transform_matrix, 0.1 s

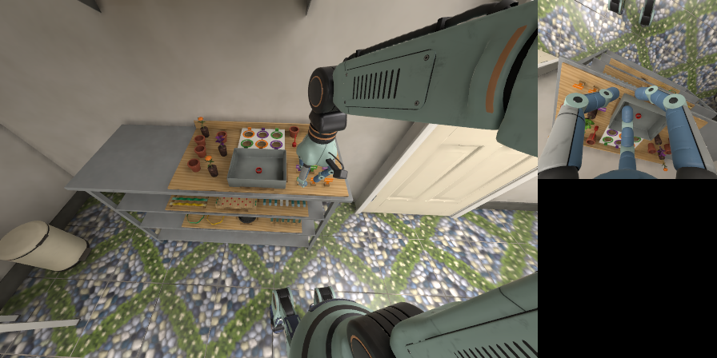R 344 34 264, 0 1 -100, 29 96 1, 27, tips 0 -22 146, 18 11 147, -18 11 147. Base. Camera 48 198 668, 60 -10 -79, -16 -99 0
matrix: -0.958 0.288 0.003 0.344 0.288 0.958 0.008 0.034 -0.001 0.008 -1.000 0.264; gripper: 0.027; thumb: 0.000 -0.022 0.146; index: 0.018 0.011 0.147; middle: -0.018 0.011 0.147
base: 0.000 0.000 0.000

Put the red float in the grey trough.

matrix: -0.958 0.288 0.003 0.344 0.288 0.958 0.007 0.034 -0.001 0.007 -1.000 0.264; thumb: 0.000 -0.023 0.146; index: 0.019 0.011 0.147; middle: -0.019 0.011 0.147
base: 0.021 0.032 -0.027
